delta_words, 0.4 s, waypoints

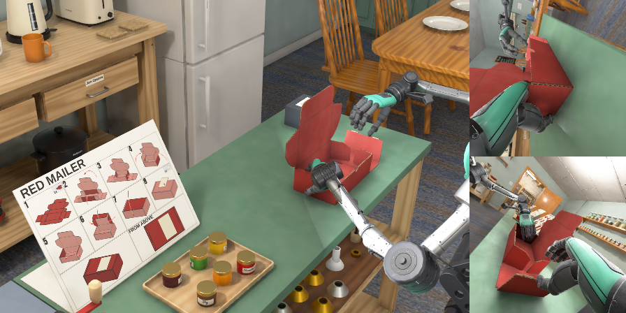R 415 890 1699, -46 81 -35, -65 -58 -49, 45, tips 18 23 124, 21 83 125, 4 83 125, -12 84 121, -28 86 109. L 226 968 1473, -43 80 43, -57 12 -81, 5, tips 12 -37 123, 21 -56 123, 5 -58 124, -13 -60 121, -27 -62 109. Base. Camera 1805, 1 50 86, 100 -1 0

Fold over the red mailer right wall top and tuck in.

R left 7 up 1 near 7 tipaway 0 open 10t497489501i500500500m500499500r500500500l500500500 L left 1 down 14 tipnear 1 close 4t504486495i500503499m500503499r500502499l500500500 B500500500
